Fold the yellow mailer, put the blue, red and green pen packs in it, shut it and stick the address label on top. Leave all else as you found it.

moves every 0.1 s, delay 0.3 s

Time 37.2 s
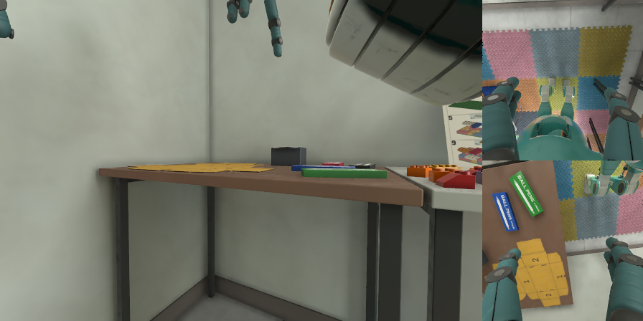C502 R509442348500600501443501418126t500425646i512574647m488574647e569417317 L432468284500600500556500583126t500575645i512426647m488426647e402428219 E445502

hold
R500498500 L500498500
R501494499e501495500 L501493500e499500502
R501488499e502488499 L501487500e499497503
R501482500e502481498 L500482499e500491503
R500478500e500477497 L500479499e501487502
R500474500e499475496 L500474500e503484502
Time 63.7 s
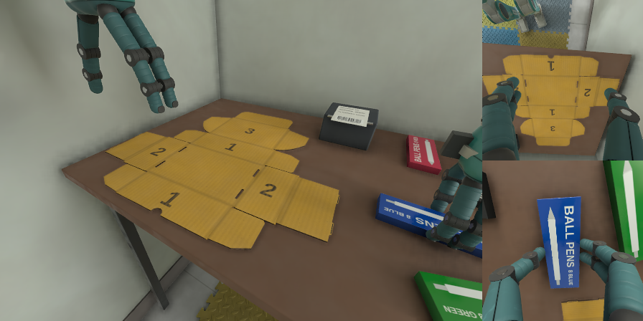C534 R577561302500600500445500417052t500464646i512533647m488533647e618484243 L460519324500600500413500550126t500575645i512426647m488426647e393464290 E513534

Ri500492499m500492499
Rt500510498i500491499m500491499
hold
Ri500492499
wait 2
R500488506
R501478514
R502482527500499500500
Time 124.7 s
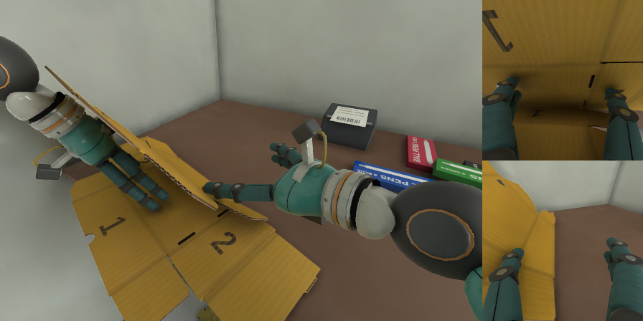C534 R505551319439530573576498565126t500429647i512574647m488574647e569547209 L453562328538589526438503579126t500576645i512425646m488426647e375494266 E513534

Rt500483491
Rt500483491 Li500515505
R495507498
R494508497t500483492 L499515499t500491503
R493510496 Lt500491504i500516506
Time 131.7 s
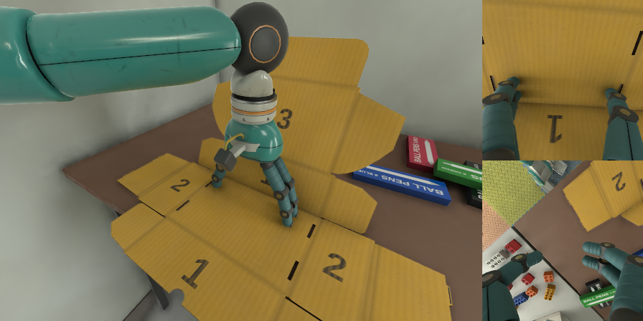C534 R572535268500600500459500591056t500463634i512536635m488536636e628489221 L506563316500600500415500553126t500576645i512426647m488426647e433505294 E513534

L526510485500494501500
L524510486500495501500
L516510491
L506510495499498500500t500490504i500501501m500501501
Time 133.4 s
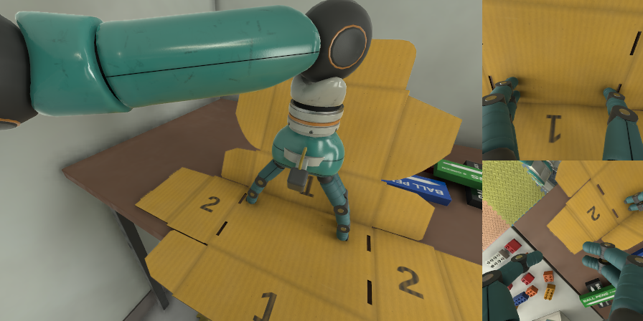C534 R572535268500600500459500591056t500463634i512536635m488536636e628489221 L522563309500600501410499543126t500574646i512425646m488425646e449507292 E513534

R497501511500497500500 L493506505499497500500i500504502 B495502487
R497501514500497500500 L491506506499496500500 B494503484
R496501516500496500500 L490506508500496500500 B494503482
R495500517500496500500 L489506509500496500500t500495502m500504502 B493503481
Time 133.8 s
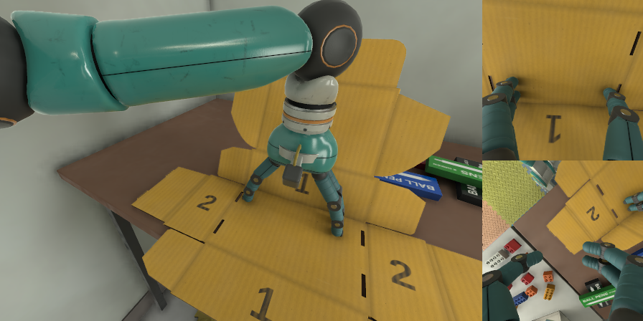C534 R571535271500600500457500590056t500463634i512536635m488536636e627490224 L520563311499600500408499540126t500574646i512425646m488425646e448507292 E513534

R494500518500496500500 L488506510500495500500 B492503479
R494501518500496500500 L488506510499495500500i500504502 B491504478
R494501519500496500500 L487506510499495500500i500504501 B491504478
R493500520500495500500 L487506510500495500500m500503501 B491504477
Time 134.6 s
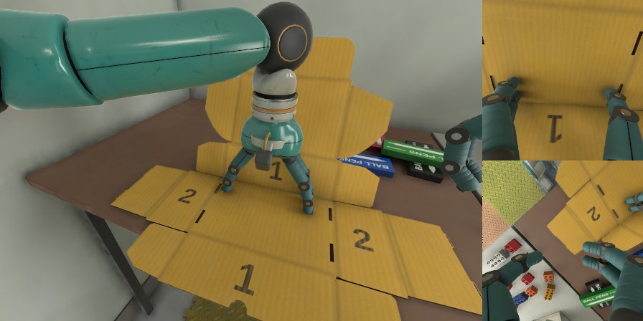C534 R566535286500600500446500584056t500463634i512536635m488536636e620492238 L511563319500600500404500528126t500575646i512427647m488427647e440507293 E513534

R494501514500497500500 L489506507500496501500m500502501 B494503483
R495501513500498500500 L490506506500497500500 B494503485
R495501511500497500500 L492506505500497500500 B495502487
R496500508 L494506503t500495502 B496501490
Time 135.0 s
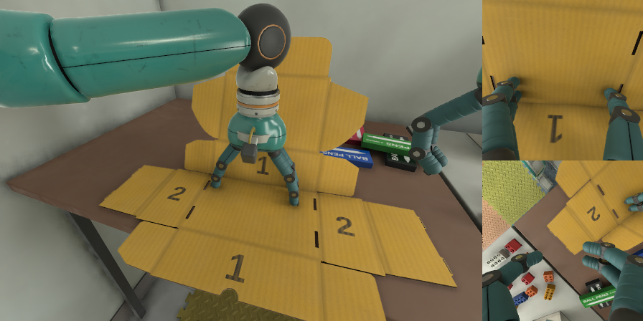C534 R563535293500600500441500581056t500463634i512536635m488536636e616492244 L506563323500600500403500523126t500575645i512427647m488427647e437506293 E513534

R498500506 L496506502499499500500 B497501493
R499501504500499500500 L497506501m500502500 B498501496
Li500502501
hold
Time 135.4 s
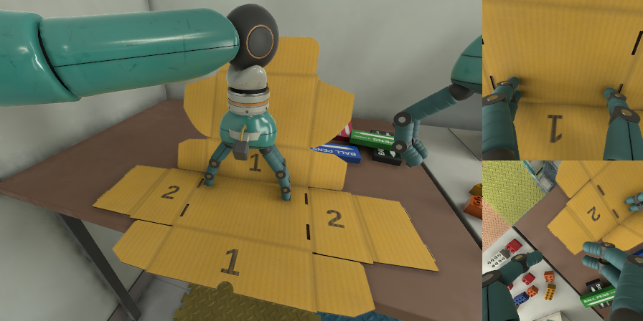C534 R561535297500600500439500579056t500463634i512536635m488536636e613492247 L503563325500600501402500519126t500575646i512426647m488426647e435506294 E513534

Li500502501
Lm500502501
hold
hold
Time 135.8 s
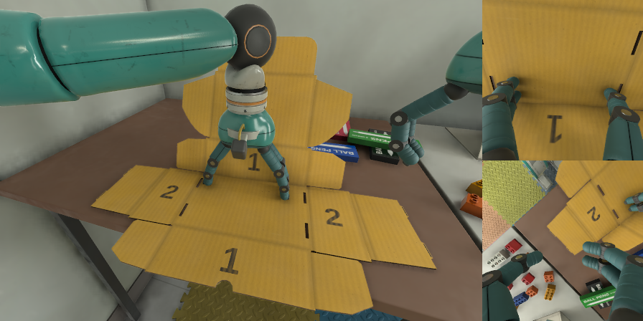C534 R561535298500600500438500578056t500463634i512536635m488536636e612492247 L502563325500600500402500519126t500575646i512426647m488426646e434506293 E513534

R491505495504510501500e503497498 L500489500500500500500
R481509490507519502500e504501496 L498479501t500496501
R477510488509523502500e499509495 L487484502t500501499i500501500m500500501
R476511488509523502500e495516496 L473498502500501500500t500504499i500499500m500499500
R476511488509523503500 L467505502499502500500t500504499
R477512488508524503500 L469507501499502500500i500498499
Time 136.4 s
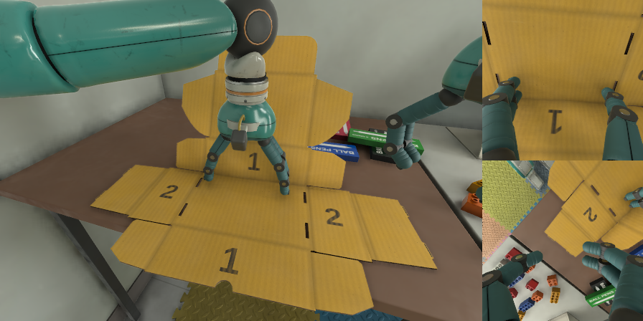C535 R557537296499600505450495586056t500463634i512536635m488536636e613492246 L502558325500600500402500519126t500571647i512428647m488427647e434504294 E513534

R477512488509524502500 L481509501
R477512487509523502500e485516505 L494513500
R477511487509523502500e485511508 L500516500
R476512488508522502500e482507512 L500514500
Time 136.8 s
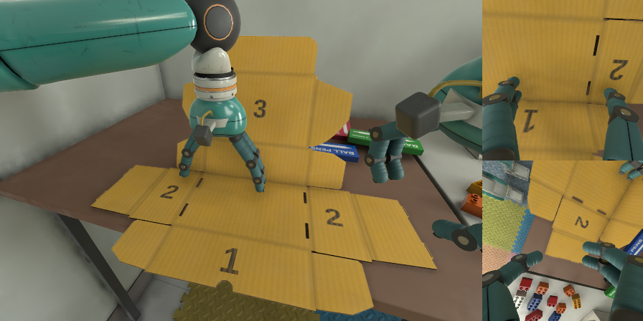C534 R547541291500598519483481597056t500463634i512536635m488536636e610500245 L490559326500600500402500521126t500574646i512426647m488427647e423504293 E513534

R469517487505513501500e476508515 L500509500
R462524487501504501500e469516514 L499509500
R460527487e465522511 L499509500
R462524487e465522508
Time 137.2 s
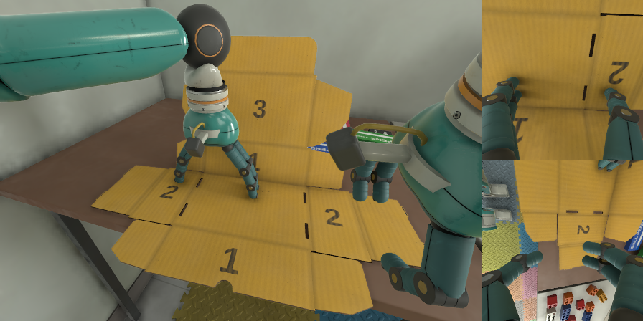C534 R537546286506595531516468593056t500463634i512536635m488536636e603505248 L488563326500600500402500521126t500576645i512426646m488426647e421506292 E513534

R476514492500500500500e478513504 Lm500499500
Li500500501
hold
Li500501501
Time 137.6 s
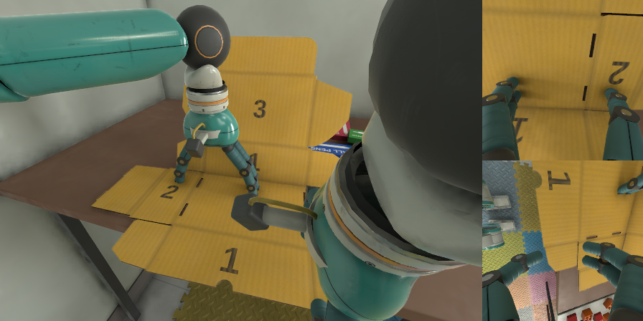C534 R520557280507595532520468593056t500463634i512536635m488536636e589513253 L488563326501600501402500521126t500576645i512426646m488426647e422506292 E513534

hold
Lt500498500i500501500
R500500502 Lt500498501
R501500502 Lm500500499
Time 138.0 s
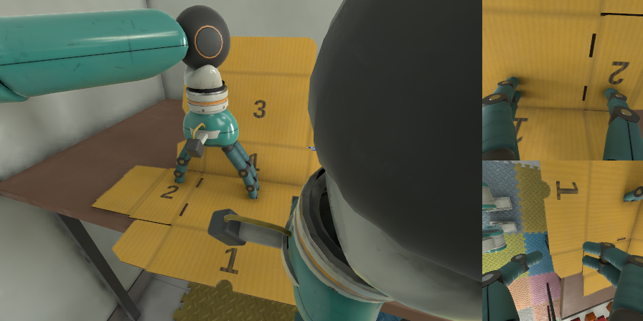C534 R518558279507595532520468592056t500463634i512536635m488536636e587514254 L488563326501600500402500521126t500576645i512426647m488426647e422506292 E513534

R501500502
Lt500497501
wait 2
R494512502501500500500 L499511500
R489523504502500499500 L499514500m500500501
R492521505502500499500 Li500502501
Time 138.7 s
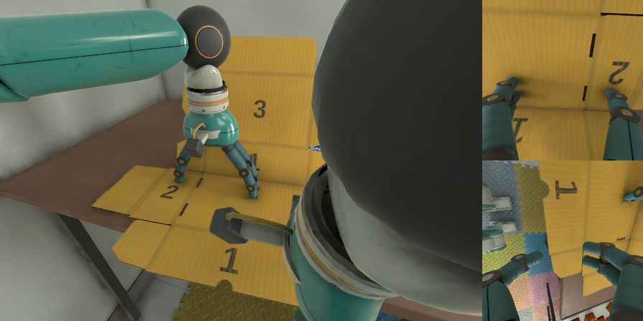C534 R518558280507595532520468592056t500463634i512536635m488536636e587514253 L488563326500600500402500521126t500576645i512425646m488426646e422506292 E513534

R498513508502500500500 L499514500t500496502
R502506511
R504501514501500500500
R503495513 Lt500495502
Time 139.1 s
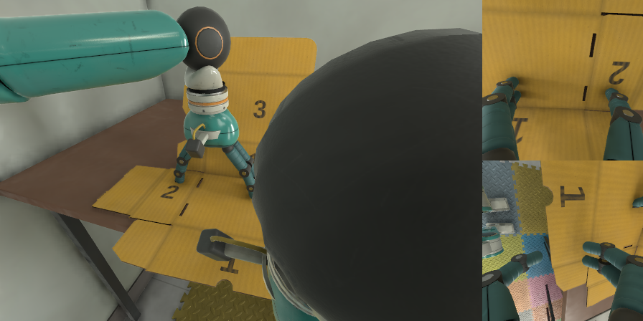C534 R515565281508594534520465592056t500463634i512536635m488536636e584517253 L488563327501600501402500521126t500576645i512425646m488426646e422506292 E513534

R502489510
R502484509499500500500t500502500
R502480509498500500500i500499500m500499499 Lt500495503i500502501
R502479512498500501500t500506499i500497499m500497499e501486510 Lt500494503
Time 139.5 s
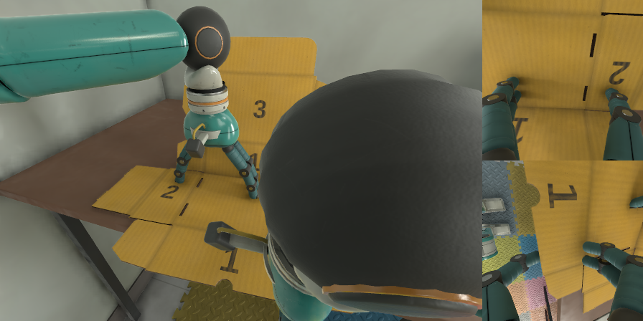C534 R516566285508593535520464591058t500461635i512536635m488536636e585516253 L488563327501600501402501521126t500576645i512426647m488426647e422506292 E513534

R503479516498500501500t500509498i500495499m500496499
R504481520497500500500t500511498i500495499m500495500
R505484524497500500500t500509498i500498500m500498500
R506488527498501501500t500508498i500498500m500497500 Li500503501
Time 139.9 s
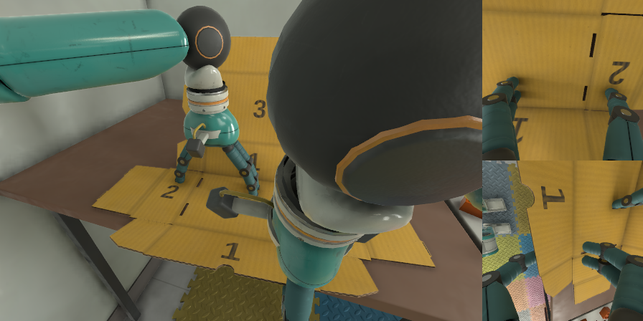C534 R517558288507594533520466592059t500459635i512535635m488535635e585512256 L488563327501600501402500521126t500576645i512426647m488426647e422506292 E513534

R506493529498501501500t500504499i500500501m500500501 Lt500494502
R506499529498500500500t500505499i500499500m500499500
R506503528498500500500t500505500i500499500m500499500
R505507525t500505499i500497498m500498498
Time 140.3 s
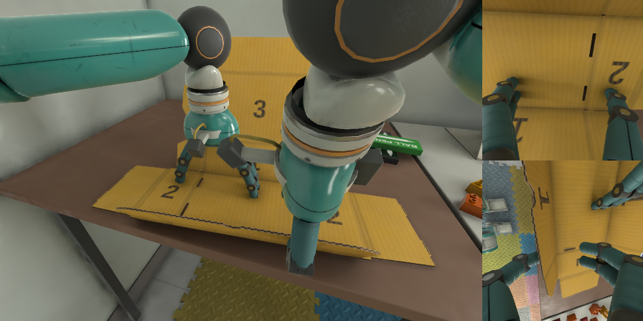C534 R519551296506595530520469593049t500465634i512531634m488531635e586507260 L488563327500600501402500521126t500576646i512425646m488426647e422506292 E513534

R504509521i500498498m500498498 Li500504501
R503510517t500501499i500501499m500501499
R503509514 Lt500493503
R502506509i500502500m500502500
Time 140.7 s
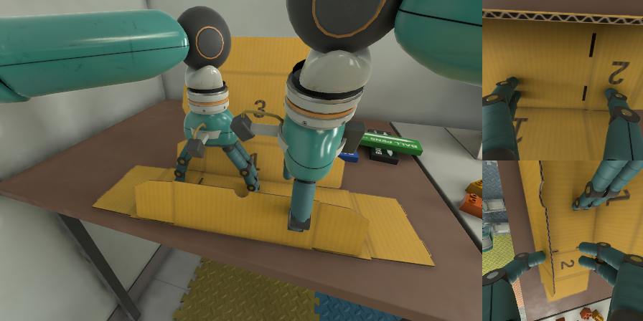C534 R521552307506596527520472594045t500468633i512530634m488530635e585505261 L488563327500600501402500521126t500576645i512425646m488425646e422506292 E513534

R501503505500500500500t500502499i500500499m500500499 Li500504502m500501501
Rt500504498i500499498m500499498
Rt500505498i500498498m500498498
R501502503 Lm500501500
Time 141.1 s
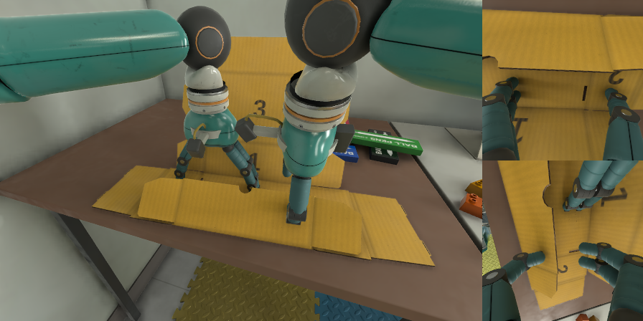C534 R522555311506596527520472594047t500466632i512530633m488531634e584505262 L488563327500600501402500521126t500576645i512426646m488426646e422506292 E513534

Rt500507496i500496497m500496497 Lt500493503i500504502
Rt500507497i500496498
Rt500508497i500494498m500494498 Lt500492503m500502500
Rt500500501i500501501m500501501
Ri500503501
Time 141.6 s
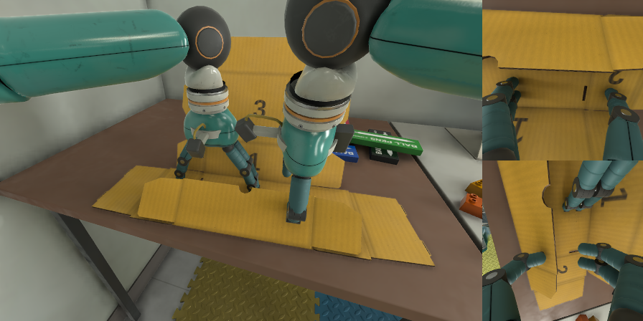C534 R522555312506596527520472594043t500469630i512528631m488528631e584505262 L488563327500600501402500521126t500576645i512426646m488426646e422506292 E513534

R501501501t500494502i500507501m500507501 Li500505502
R499495492t500488509i500514511m500514511 L499514499m500502501
R497489482t500478516i500520516m500521516e504497500
R495489476t500469515i500525514m500525514 L499513499
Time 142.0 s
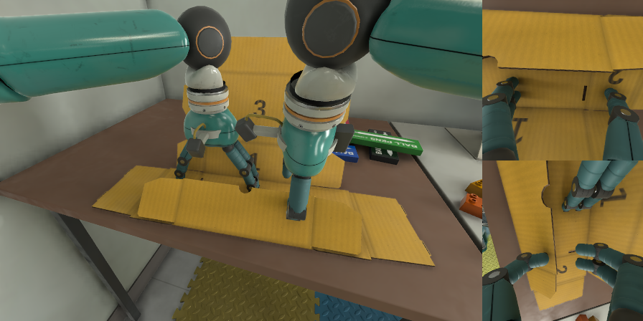C534 R522555312506596527520472594037t500472628i512526630m488526630e584505262 L488563327500600501402500521126t500575646i512425646m488426646e422506292 E513534

R494492475t500463507i500522507m500521507
R494498475t500468500i500526502m500525502 Lm500502501
R495500477t500484499 Li500506502m500502502
R496492482t500497500i500512499m500512499e503489505
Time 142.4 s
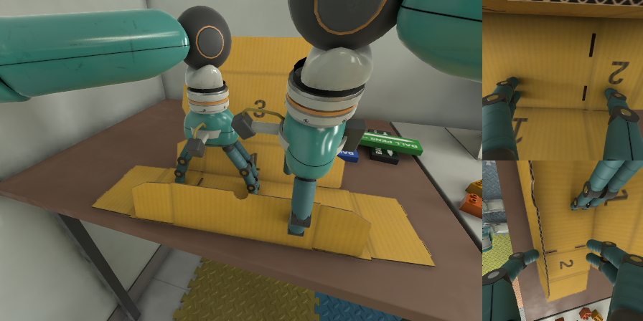C534 R520551305506596527520472594080t500451643i512547645m488548645e585504261 L488563327500600501402500521126t500575645i512425646m488426646e422506292 E513534

R499482489499499500500t500503501m500504499e506471513
R508481507497493500500t500503501i500501500e514464511 Lt500492502
R516487520494486500500e518471503
R518491513493483500500e520481497 Lm500503501
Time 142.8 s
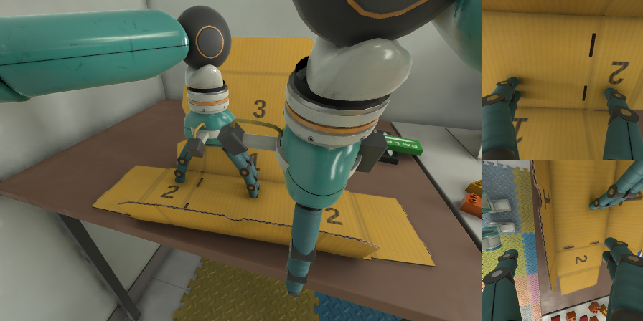C534 R518548294506596528520472594126t500422644i512573647m488572647e586504261 L488563327500600501402500521126t500575645i512426646m488426647e422506292 E513534

R516492498494483500500 Lt500491503
R515493490494483500500 Li500506503
R514493489494483500500
R514496487494483501500 Lt500491504
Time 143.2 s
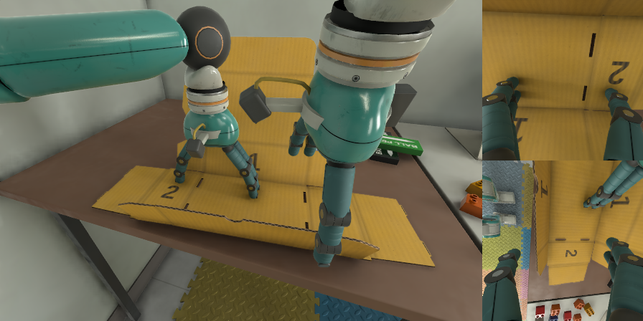C534 R523541298502597522504478597126t500425645i512574646m488574646e593492263 L488563327501600501402500521126t500576645i512426646m488425647e422506292 E513534

R514498485494483501500
R515500483493483501500 Lt500490504i500506502
R515500481493483502500 Lm500503501
R515500481493483502500
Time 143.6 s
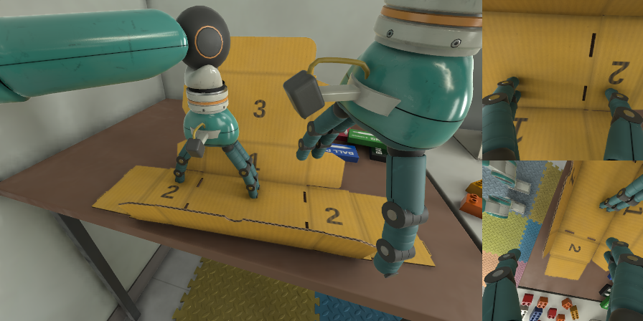C534 R529538292497599514478485597126t500425645i512574647m488574646e601488259 L488563327501600501402501521126t500576645i512426647m488426647e422506292 E513534

R515500481494483502500
R515500481494483502500 Lt500490504
R515500481493483501500
R514503481493483500500
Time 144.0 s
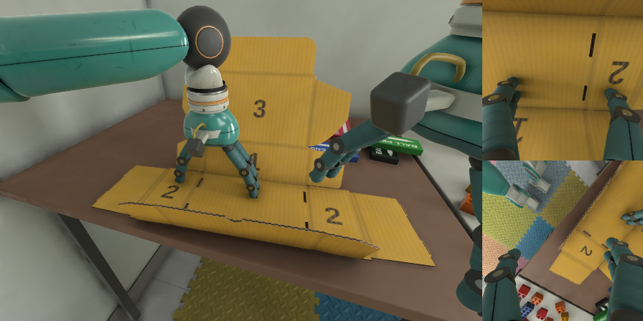C534 R535538283492600503454493589126t500425645i512574647m488574646e608487253 L488563327500600501402500521126t500576645i512426647m488426647e422506292 E513534

R512507481494483499500
R509512480495484498500
R506517480496484496500
R505525488501486494500
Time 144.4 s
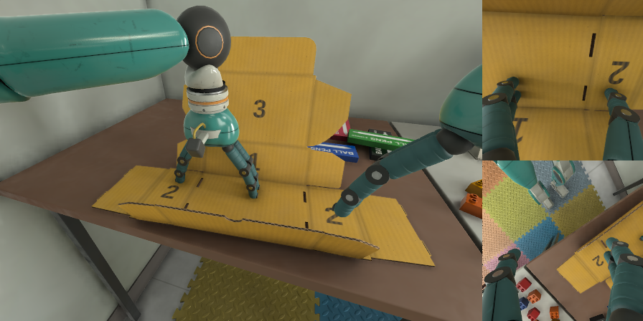C534 R542538274491599492433500574126t500425645i512574647m488574646e614485248 L488563327500600501402500521126t500575645i512426647m488426647e422506292 E513534

R504532496506490493500
R504532502509495494500
R504527507509498494500 Lt500490504m500504501
R507520519507499495500
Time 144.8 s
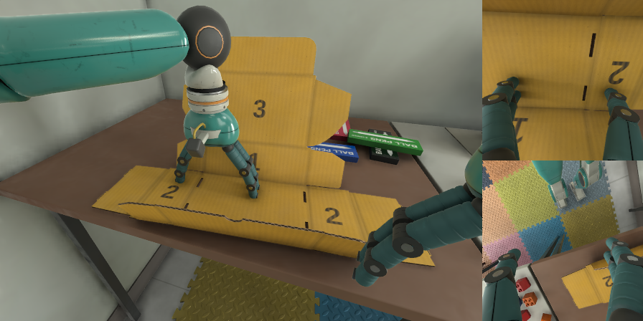C534 R545545266499599488418506556126t500425645i512574647m488574646e615488246 L488563327500600501402500521126t500575645i512426647m488426647e422506292 E513534

R510514529505498497500
R513507531503492499500
R513502528500485500500 Li500507502
R510497527498482501500e501493503 Lt500490503
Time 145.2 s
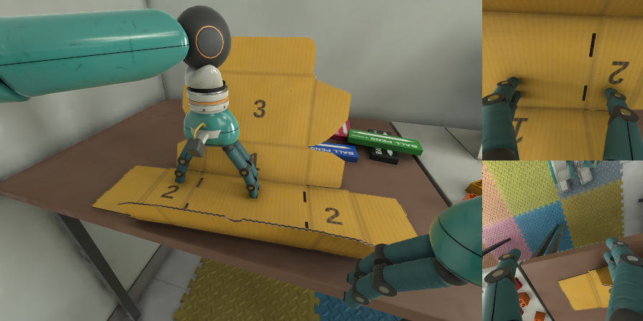C534 R547557270509600500415507553126t500425645i512574647m488574646e613493246 L488563327500600501402500521126t500575646i512426647m488426646e422506292 E513534

R505495528498482501500e497493506
R502494529498482501500
R499494529498483501500m500502500
R495497527498483501500
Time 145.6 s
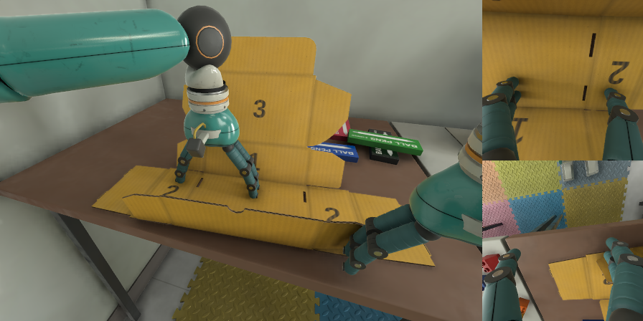C534 R553558282509600502407507536126t500425645i512574647m488573647e613490247 L488563327500600501402500521126t500575646i512426646m488426646e422506292 E513534

R491499527498482500500
R489500526498482500500m500502499 Lt500489504m500503502
R487501524498482501500 Li500507503
R484502521499483502500 Lm500504502
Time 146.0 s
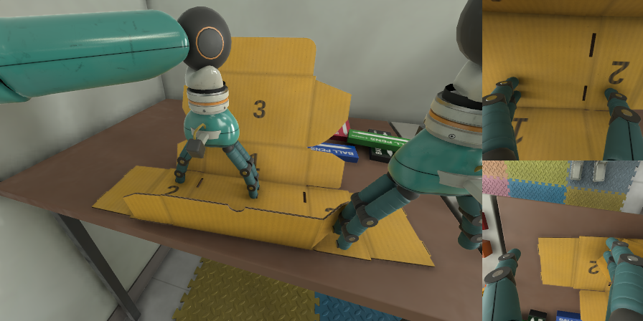C534 R552556293507600502401507510126t500425645i512574647m488573647e609487252 L488563327500600501402500521126t500575645i512426646m488426646e422506292 E513534

R481503518500484503500m500503498
R476503513499487504500m500504498
R472504507499492504500 Lm500504502
R474503501499497503500m500502499
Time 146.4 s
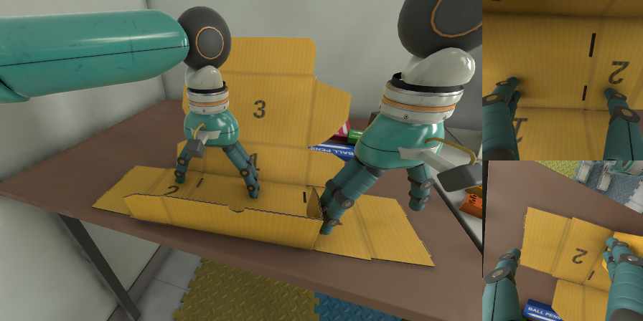C534 R547556303506600501402506483126t500425645i512574647m488573647e602487259 L488563327500600501402500521126t500575645i512426646m488426647e422506292 E513534

R481502496i500505498m500499500
R488502495500500500500m500498501
R493502496i500506498
R497502498 Li500508503
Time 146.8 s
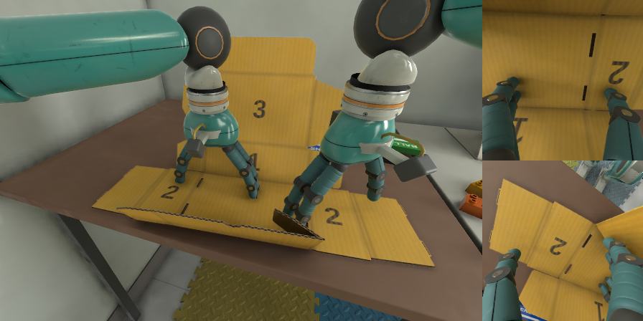C534 R536557306500600500405500469126t500425645i512570648m488576646e595489263 L488563327500600501402500521126t500575645i512426646m488426647e422506292 E513534

hold
hold
Ri500503499
R503501502 Lm500505501
